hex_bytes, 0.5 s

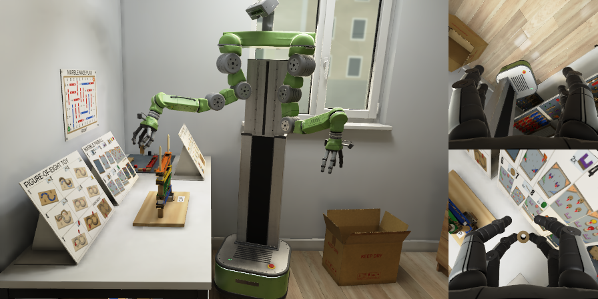R -414 359 1640, -33 85 -41, -79 -1 61, 36, tips 18 -26 146, 18 26 147, -18 16 149, -18 -17 149. L 555 430 1583, 0 100 0, -63 0 -78, 126, tips 18 74 147, 18 -74 147, -18 -74 147, -18 74 147. Base. Camera 1350, 1 22 98, 100 -4 0

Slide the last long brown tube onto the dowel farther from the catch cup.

C192827F688280473AB67800800800800800800800800800800800800800800800800800800000800800800800800800800800800800800800800800800
